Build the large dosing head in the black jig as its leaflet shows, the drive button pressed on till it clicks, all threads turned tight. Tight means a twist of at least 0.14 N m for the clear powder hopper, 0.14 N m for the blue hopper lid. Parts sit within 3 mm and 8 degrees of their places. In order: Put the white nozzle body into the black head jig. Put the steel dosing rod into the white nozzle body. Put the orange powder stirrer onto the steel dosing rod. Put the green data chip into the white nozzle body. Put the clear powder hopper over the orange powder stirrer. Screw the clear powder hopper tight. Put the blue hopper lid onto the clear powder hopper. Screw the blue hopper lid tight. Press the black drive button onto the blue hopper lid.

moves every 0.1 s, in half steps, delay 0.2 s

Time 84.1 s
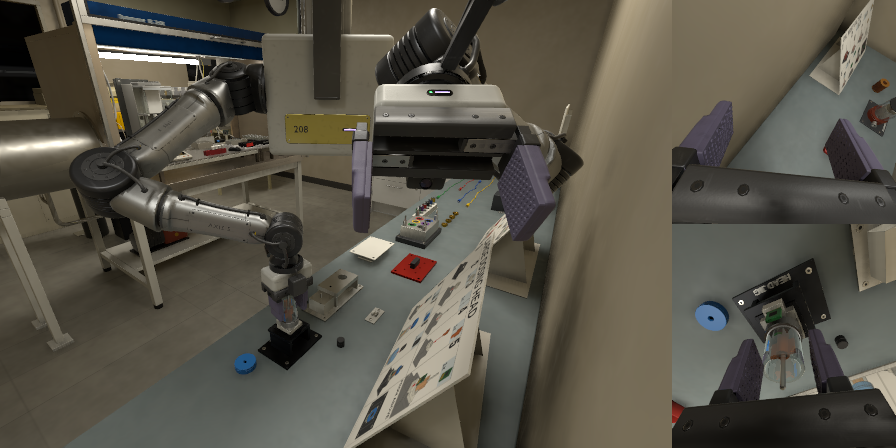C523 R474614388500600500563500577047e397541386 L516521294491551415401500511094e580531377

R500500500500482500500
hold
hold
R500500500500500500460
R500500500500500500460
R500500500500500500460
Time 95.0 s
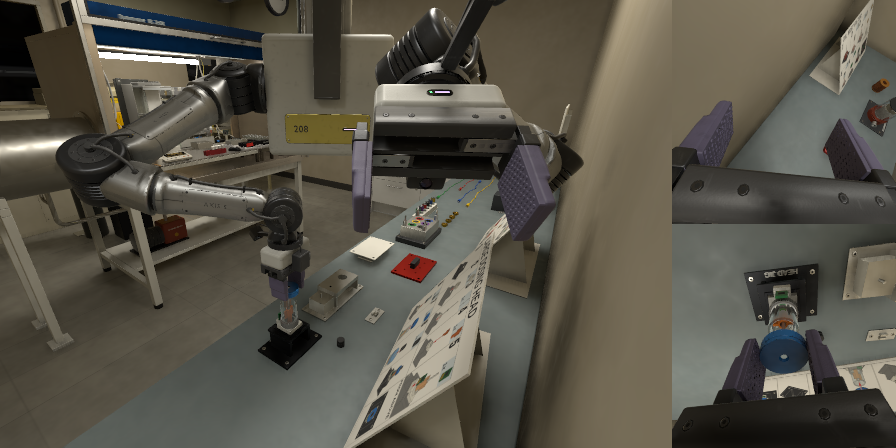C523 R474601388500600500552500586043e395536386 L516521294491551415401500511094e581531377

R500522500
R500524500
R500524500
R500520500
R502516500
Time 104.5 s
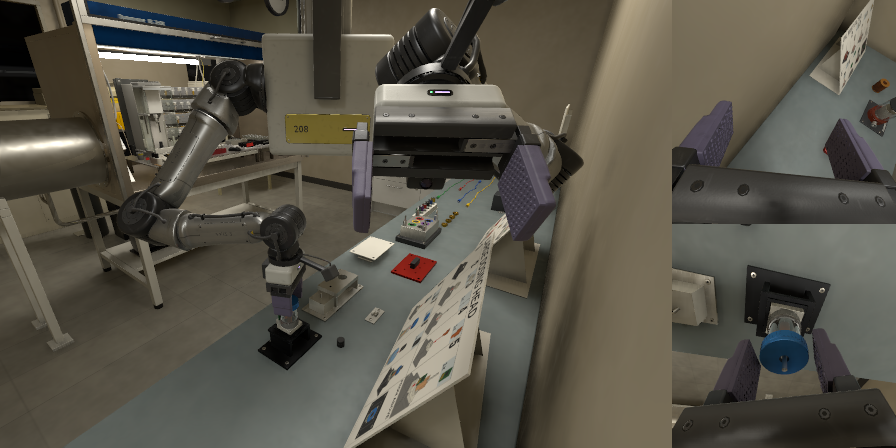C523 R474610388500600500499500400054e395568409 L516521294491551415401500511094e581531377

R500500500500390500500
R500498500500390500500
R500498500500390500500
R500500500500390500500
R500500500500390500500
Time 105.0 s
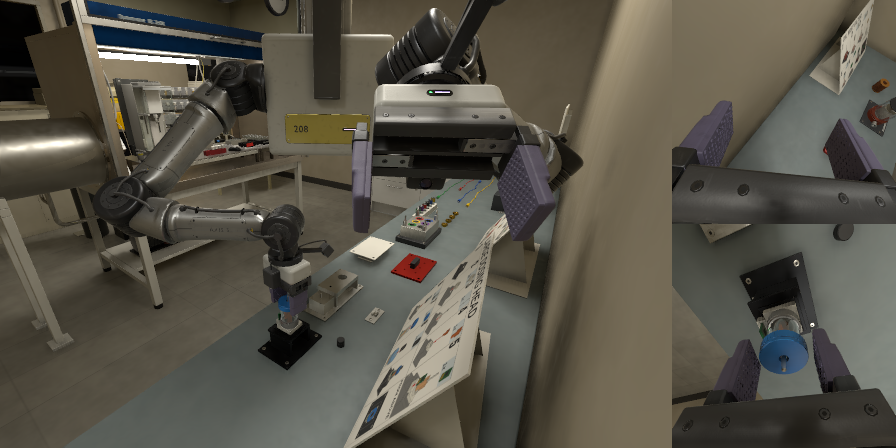C523 R474610388500600500585500448054e393557400 L516521294491551415401500511094e581531377

R500500500500388500500
R500500500500388500500
R500500500500390500500
R500498500500390500500
R500498500500408500500
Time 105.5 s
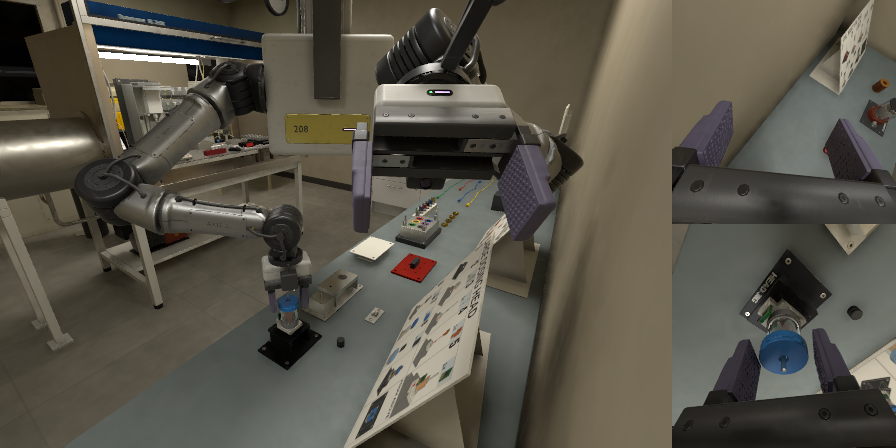C523 R474610388500600500588500547054e394547391 L516521294491551415401500511094e581531377

R500500498500436500500
R500500500500464500500
hold
hold
hold
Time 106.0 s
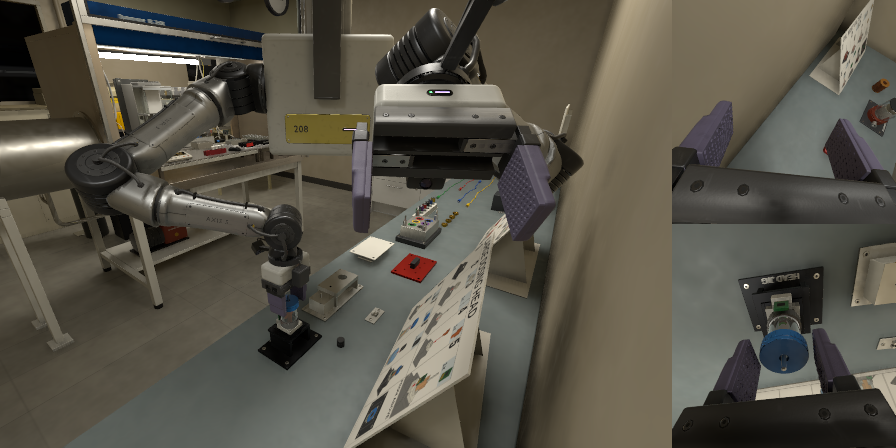C523 R474610388500600500553500585054e395541387 L516521294491551415401500511094e581531377

R500500500500500500460
R500500500500500500460
R500500500500500500460
hold
R500500500500500500460
R500500500500500500490
R500502500500524500490
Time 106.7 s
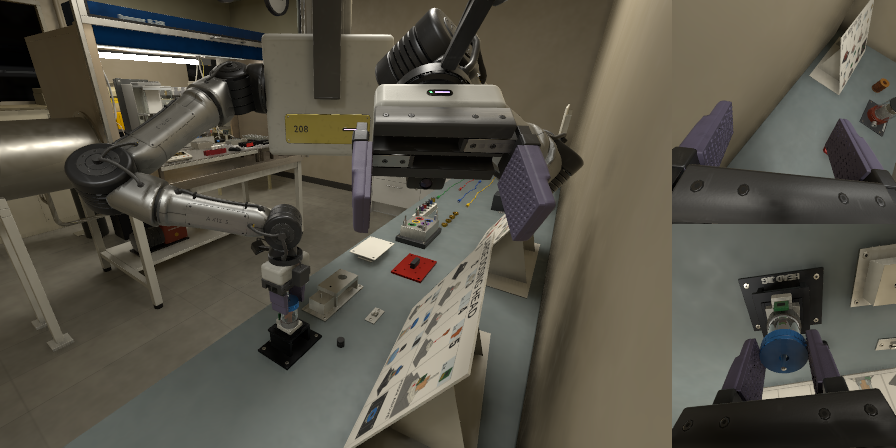C523 R474610388500600500553500585043e395541387 L516521294491551415401500511094e581531377

R500502500500566500490
R500502500500596500500
R500502500500604500500
R500502500502606500500
R500502500502606500500
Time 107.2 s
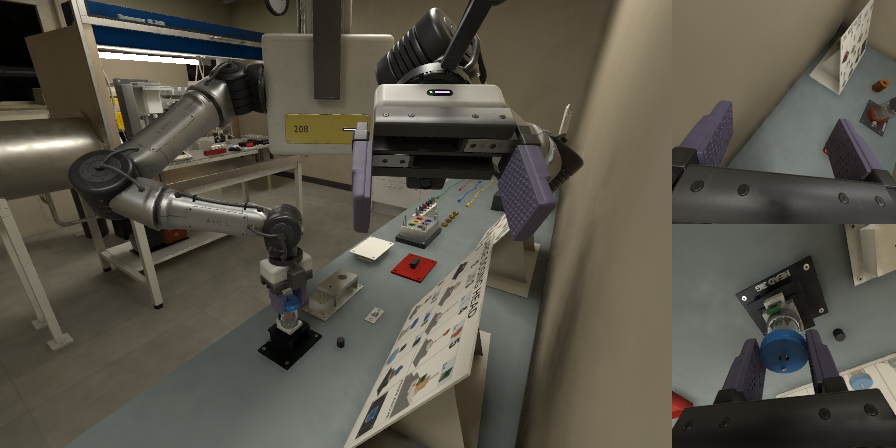C523 R474610388500600500588500548043e394547392 L516521294491551415401500511094e581531377

R500504502500606500500
R500504502500606500500
R502502502500606500500
R502502500500606500500
R502504500500606500500
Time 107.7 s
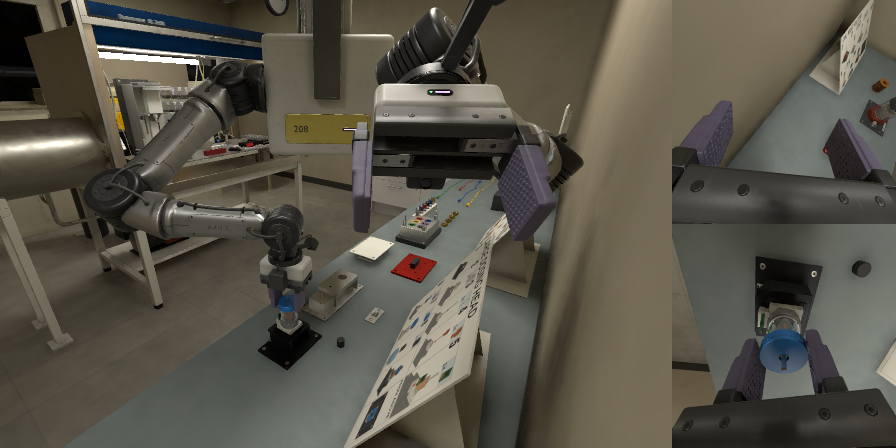C523 R474610388500600500588500453043e393558400 L516521294491551415401500511094e581531377

R502504500502606500500
R502502500500604500500
R502504500500606500500
R500504500500606498500
R502504500500606498500
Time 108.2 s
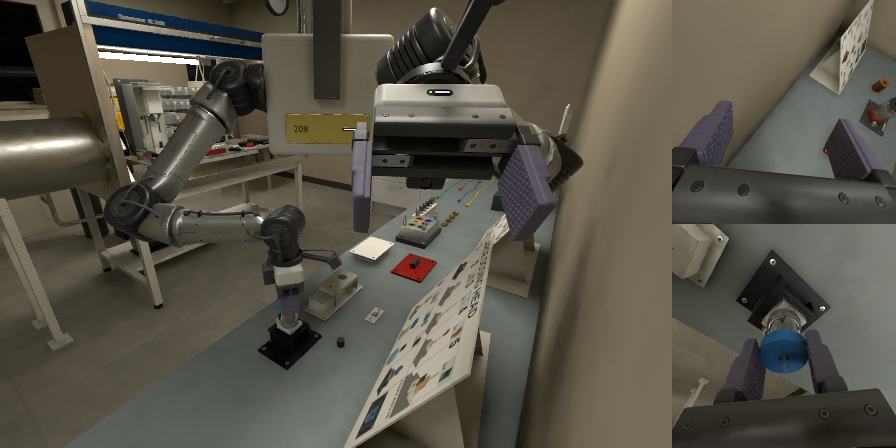C523 R474610388499600500510500400043e395568409 L516521294491551415401500511094e581531377

R502504500500598500500
R502502500500582500500
R502502500500574500500
R502502500500572500500
R502502500500572500500
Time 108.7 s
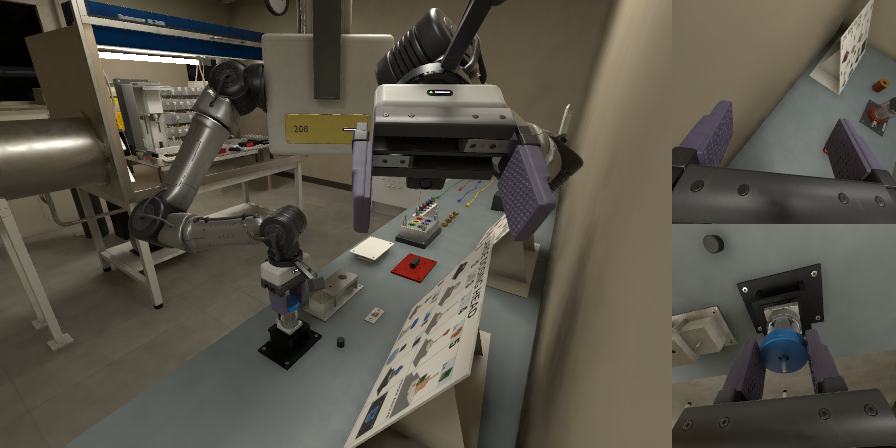C523 R474610388500600500430500429043e399577418 L516521294491551415401500511094e581531377

R500502500500572498500
R500502502500558498500
R500502502500528500500
hold
hold
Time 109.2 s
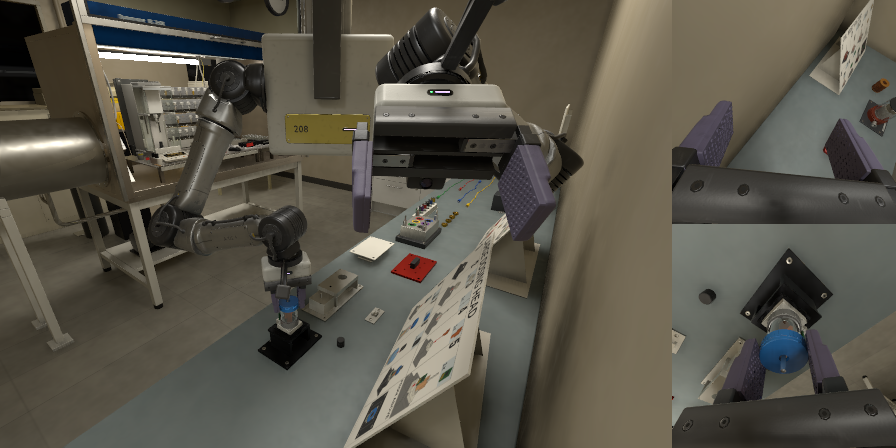C523 R474610388501600501403501477043e403582425 L516521294491551415401500511094e581531377

R500502498500504500511
hold
hold
hold
hold
hold
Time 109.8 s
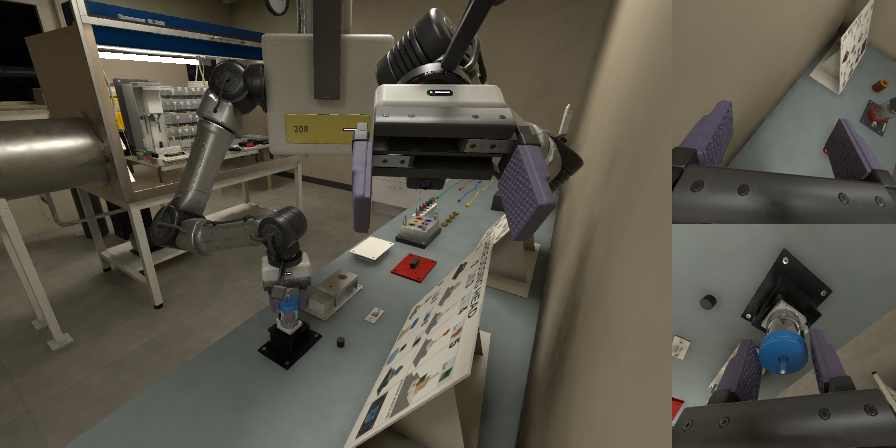C523 R474611388500600501402500479054e403582425 L516521294491551415401500511094e581531377

R504478500e493484477
R506438501500498500500e483460440
R533430496500484500500e501444407
R583464496500462500500e542440388
R615510500500444500500e572442392
